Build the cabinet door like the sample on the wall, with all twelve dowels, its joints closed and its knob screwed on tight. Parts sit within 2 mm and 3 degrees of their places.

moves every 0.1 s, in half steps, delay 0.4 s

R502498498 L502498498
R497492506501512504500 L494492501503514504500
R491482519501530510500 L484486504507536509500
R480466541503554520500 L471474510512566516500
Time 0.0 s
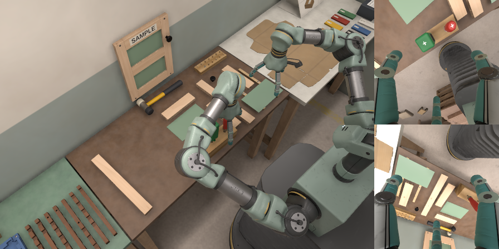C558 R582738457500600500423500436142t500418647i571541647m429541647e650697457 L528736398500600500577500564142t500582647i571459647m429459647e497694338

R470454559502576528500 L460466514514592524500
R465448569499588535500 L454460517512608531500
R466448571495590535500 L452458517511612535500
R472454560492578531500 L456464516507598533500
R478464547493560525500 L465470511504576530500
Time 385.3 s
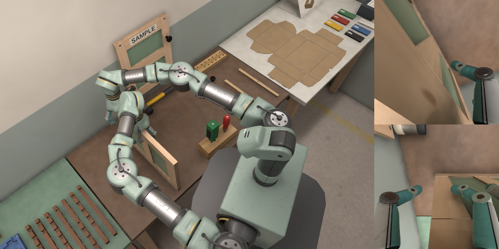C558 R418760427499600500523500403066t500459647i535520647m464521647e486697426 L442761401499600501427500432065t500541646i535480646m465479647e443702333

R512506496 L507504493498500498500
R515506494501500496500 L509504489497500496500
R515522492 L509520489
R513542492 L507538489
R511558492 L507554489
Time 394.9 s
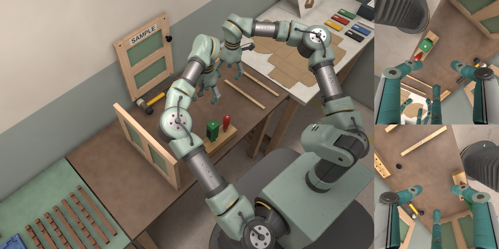C558 R538731462500600500478500402066t500459647i535520647m464521647e605673439 L510718420500600499404500471065t500541646i535480646m465479647e485671355

hold
hold
R495498478500478500500t500496500i504502500m497502500 L484500472500494500500
R486498458500452500500t500495500i505503500m496502500 L464502446500486500500
R474498431500418500500 L439504412500478500500
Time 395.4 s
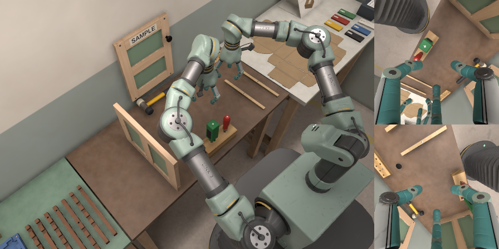C558 R537731462500600500478500402066t500459647i535520647m464521647e604673439 L509719420501600499404500471065t500541646i535480646m465479647e485671355

R467496410500394500500 L421504386502472500500
R465496396500378500500 L411506369502466500500
R465496392500370500500 L408508359500464500500
R467498392500366500500 L407508357500462500500
R467502394500364500500 L407508357498462500500
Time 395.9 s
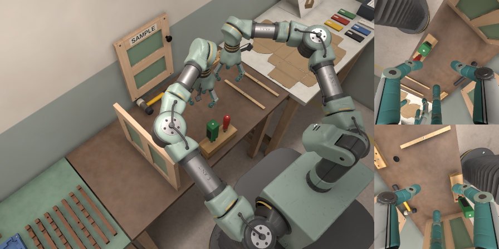C558 R535731456500600500506500400075t500454647i540523647m461522647e603672438 L503719412500600499407500464065t500541646i535480646m465479647e474672346

R467508396500364500500 L406508360500462500500
R468518398500364500500 L406506362500464502500
R468532403498364500500 L411506367500466502500
R471544407498366500500 L420506376498468500500
R474552417498372500500 L438504402498474500500
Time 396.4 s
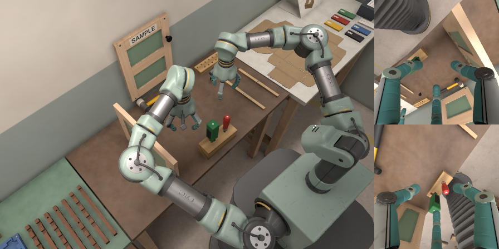C558 R528732435500600501582500442076t500454647i540523647m461523647e598669436 L485721385501600500419501442065t500541646i535480646m465479647e455676319

R478554426500382500500 L456502429498480500500
R484546442500404500500 L476500459
R490536457500428500500
R495520477498458500500
hold
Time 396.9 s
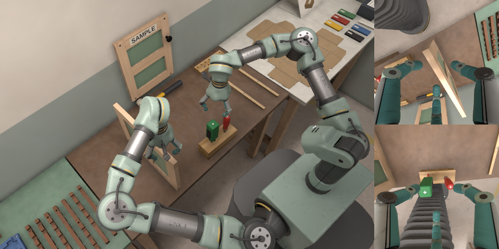C558 R521739416500600500596499529076t500454647i540523647m461523647e588672434 L468723361500600501433501425065t500541646i535480646m465479647e449679294

hold
R504498497500498502500
R504498497
hold
hold
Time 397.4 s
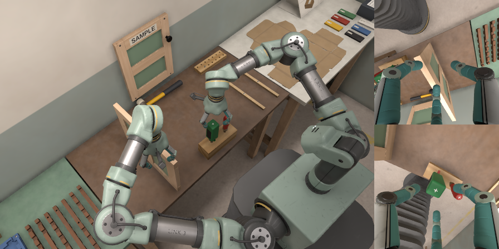C558 R519745410501600500577499564076t500454647i540523647m461523647e584674433 L466723357500600500436500423065t500541646i535480646m465479647e448680291

hold
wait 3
R506498501 L506496501
hold
L506496503
hold
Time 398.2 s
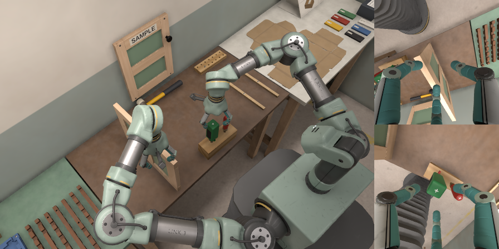C558 R519745410500600501577500564076t500454647i540523647m461523647e584674433 L466723357500600500436500423065t500541646i535480646m465479647e448680291

hold
L504498499
hold
R504500499
R502518502500498500500
R501540504498496500500
R501564504
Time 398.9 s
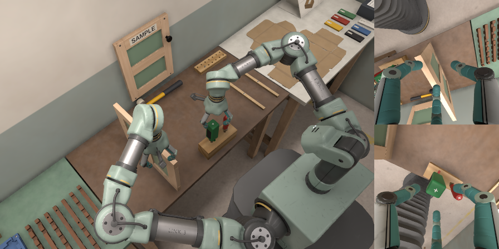C558 R519745410500600501577500564076t500454647i540523647m461523647e585674433 L466723358500600500436500423065t500541646i535480646m465479647e448680292

R500578502498496500500
R502586500
R504586497
R504586497
R504584497
R504574499
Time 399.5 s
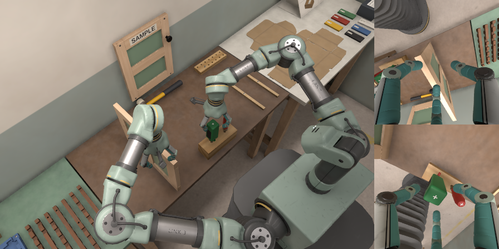C558 R519755411500600499575500566076t500454647i540523647m461523647e583682435 L466723358500600500436500423065t500541646i535480646m465479647e448680292

R504558499
R504536499
hold
hold
Rt500503500i497498500m503498500
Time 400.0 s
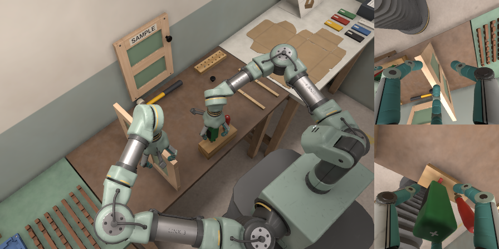C558 R519772410500600499575500566076t500454647i540523647m461523647e581692436 L466723358500600500436500423065t500541646i535480646m465479647e448680292

R502498500t500512500i490494500m510494500
Rt500512500i490494500m511494500
Rt500512500i489494500m511494500
Rt500511500i489494500m510494500
Rt500506498i493496498m507496497
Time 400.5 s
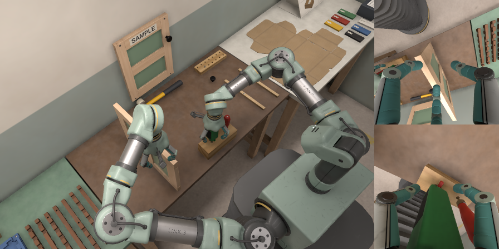C558 R519776410500600499575500566073t500455647i539522647m462522647e581694436 L466723358500600500436500423065t500541646i535480646m465479647e448680292

Rt500512496i485492494m517490493
Rt500519491i476486487m527485485
Rt500522490i473486485m529484484
hold
R504492499t500520491 Lt500497500i497502500m503502500
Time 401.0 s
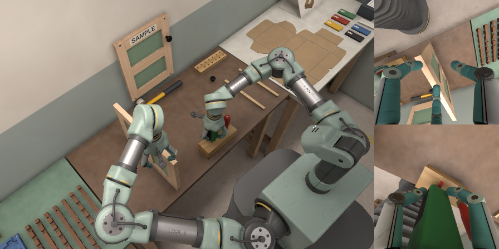C558 R519776410500600499575500566045t500470646i527515646m473515647e581694436 L466723358500600500436500423065t500541646i535480646m465479647e448680292

R504474499 Lt500489500i491505500m509506500
R504450499 Lt500495499i493504498m507504498
R504428499 Lt500499500i499501500m502501500
R504414499 Lt500498500i499501500m501501500
R502408500 Lt500489498i489507497m512507497
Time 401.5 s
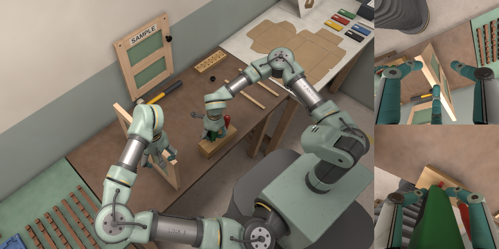C558 R519775410500600499575501566042t500472645i526514645m474515646e581694436 L466723358500600500436500423054t500535646i530482647m469482647e448680292

R504404499 Lt500499500i499501500m502501500
R508402499 Lt500498500i497502500m504502500
R516402498 Li503498502m497498502
R546422494 Lt500499501m498499501
R579448489
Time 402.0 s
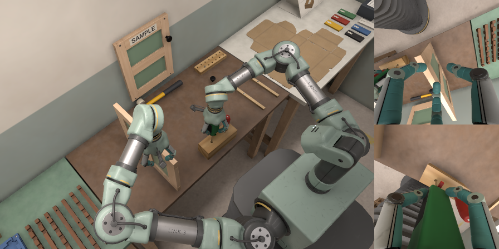C558 R519760411500600499575501566042t500472645i526514645m474515646e583684435 L466723358500600500436500423038t500528645i523487645m477487645e448680292

R609474487
R619486487
R606494489i473488486
R581496491
R550496493
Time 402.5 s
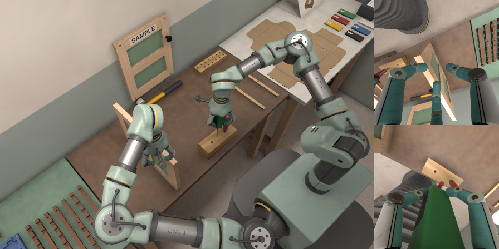C558 R531747409500600500575500566042t500472645i526514645m474515646e593675436 L466723358500600500436500423044t500530647i526485647m474485647e448680292

hold
hold
hold
hold
hold
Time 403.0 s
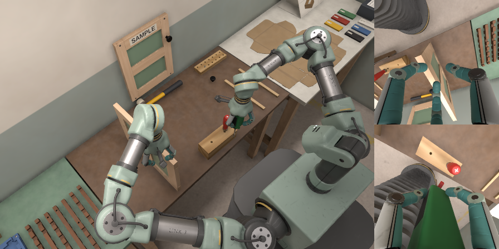C558 R543747408499600499575501566042t500472645i526514645m474515646e605674439 L466723358500600500436500423044t500530647i526485647m474485647e448680292

B501499498
B505495490
B510488478
R505498505500500500500 B515480465
B520474453
B524468443
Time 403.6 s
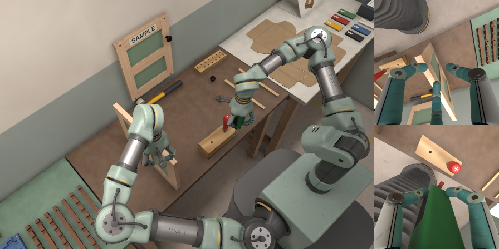C558 R544747408500600500575500566042t500472645i526514645m474515646e606674440 L466723358500600500436500423044t500530647i526485647m474485647e448680294

B528464435
B530460429
R501494494 B531458424
B531456422
Ri472489486 B532456422
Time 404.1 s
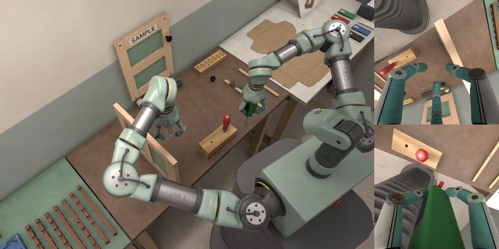C558 R564747430500600500585500553042t500472645i526514645m474515646e635674452 L480723393500600500424500435044t500530647i526485647m474485647e453679337

B531458425
B529461429
B527464435
B524469444
B520475454
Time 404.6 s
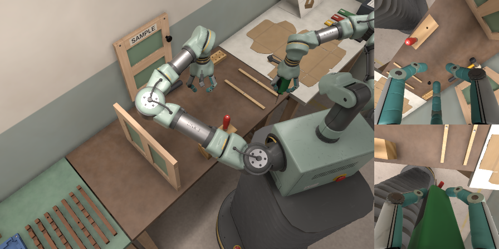C558 R611747460500600500597500524042t500472645i526515645m474515646e680674459 L520723450500600500408500461044t500530647i526485647m474485647e473679399

B515481465
B510488477
B504495490
hold
hold
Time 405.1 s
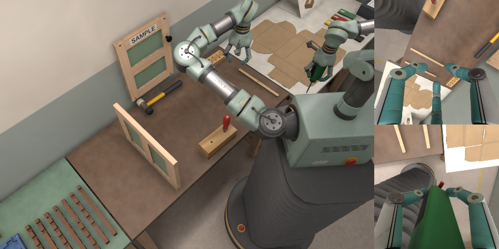C558 R643747470499600499600501506042t500472645i525515645m474515646e712674456 L552723478499600500402499479044t500530647i526485647m474485647e498679438

hold
Rt500519492m529486485
hold
hold
hold
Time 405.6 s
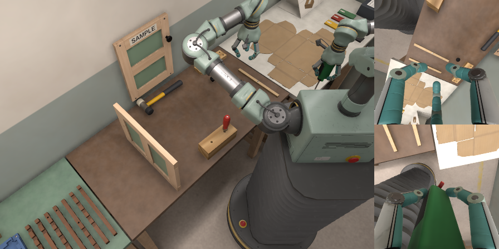C558 R647746470500600500600500503042t500472645i525515645m474515646e715674456 L555723480500600500402500481044t500530647i526485647m474485647e500680441

hold
hold
hold
hold
hold
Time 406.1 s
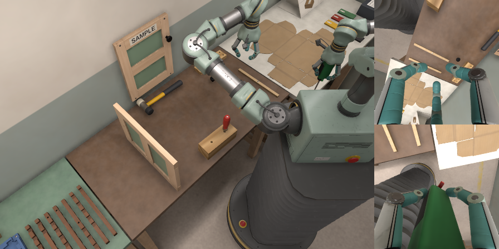C558 R648747471500600500600500503042t500472645i526515645m474515646e715674456 L556723481500600500402500481044t500530647i526485647m474485647e500680441

L493520509500518500500
L483546523500540500500
L467580539500566500500
L457604554500588500500
L450620563500602500500
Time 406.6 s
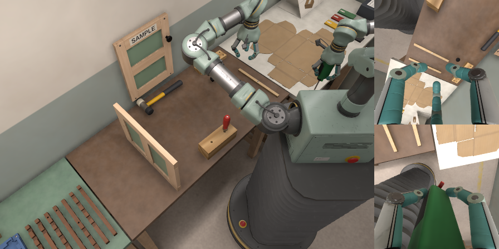C558 R647747471500600500600500503042t500472645i526515645m474515646e715674456 L556723481500600500402500482044t500530647i526485647m474485647e500680441

L447628568502608500500
L445632568502612500500
L445634568502614500500
L445634568502614500500
L445634568502614500500
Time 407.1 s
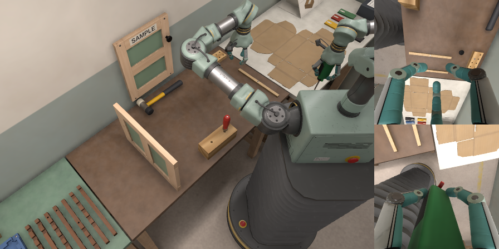C558 R647747471500600500600500503042t500472645i526515645m474515646e715674456 L548743492500600499408501538044t500530647i526485647m474485647e498689442

L445634570502614502500
L445634568502614502500
L451626565502608502500
Rm530487485 L454614559502598500500
L464588547502580500500
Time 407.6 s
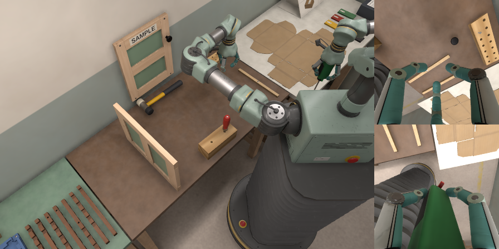C558 R647747471500600500600500503042t500472645i526515645m474515646e715674456 L538768505501600499454501589044t500530647i526485647m474485647e500700447

L474564532502558500500
L486536518502536500500
hold
hold
hold
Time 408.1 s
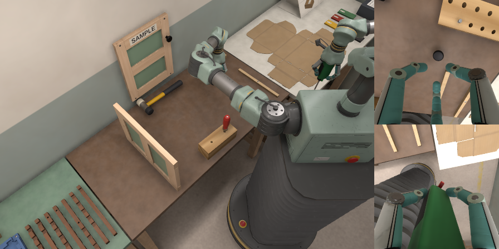C558 R647747471500600500600500503042t500472645i526515646m474515646e715674456 L528791517500600499519501598044t500530647i526485647m474485647e508711453

hold
hold
hold
hold
hold
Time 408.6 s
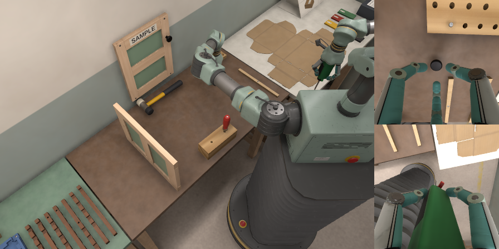C558 R647747471500600500600500503042t500472645i526515646m474515646e715674456 L527795519500600500530500595044t500530647i526485647m474485647e509713454

L500510498
L498524498502500502500
L498534498
L499534496
L499530496
L501524496t500496500i496502500m504502500
L502516498t500489500i490505500m509505500
L502506498t500494498i492504497m508504497
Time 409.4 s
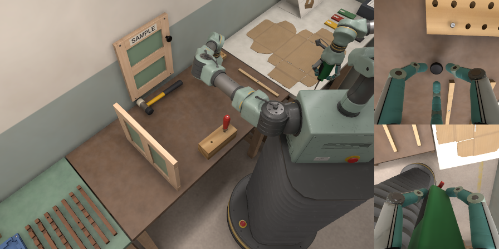C558 R647747471500600500600500503042t500472645i526515646m474515646e715674456 L526799519500600500530500595044t500530647i526485647m474485647e510716454

Lt500498500i498501500m502501500
Lt500498499i499501499m502501499
Ri471489485 Lt500488496i488507495m512507495
Lt500480491i477514487m523514487
Lt500477488i472516482m528517482
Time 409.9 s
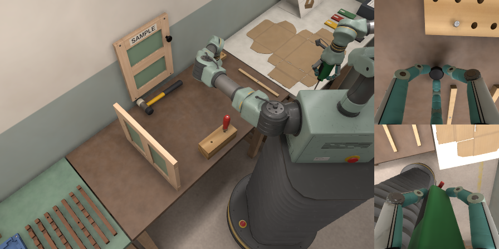C558 R647747471500600500600500503042t500472645i526515646m474515646e715674456 L526803519500600500530500595030t500523646i519489645m480488646e511718454

Lt500483492i480512489m521513488
Lt500485493i482510491m518511490
L501494496i483510491
L501480496
L502462498
